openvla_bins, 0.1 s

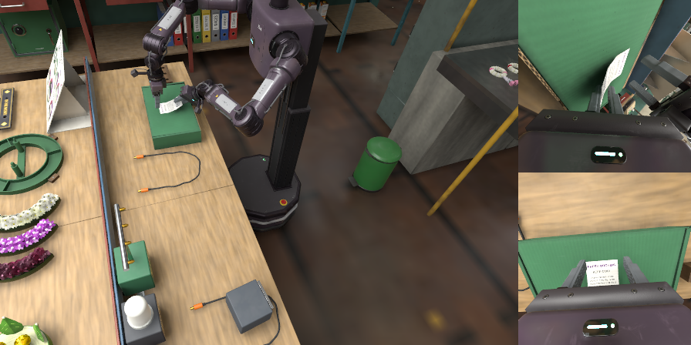R -480 -338 1620, -19 65 73, -33 -74 58, 69. L -386 -340 1655, -81 14 57, -58 -32 -75, 12. Base. Camera 1187, 9 -64 -76

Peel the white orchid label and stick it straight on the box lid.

133 132 133 128 131 126 70 128 128 128 128 128 128 28 128 128 128
